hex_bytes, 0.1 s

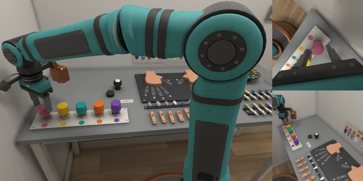R -338 452 499, 0 100 0, -89 0 46, 60. Camera 527, 3 59 81, 100 -5 0

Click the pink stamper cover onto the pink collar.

7FE7F5725800800800756
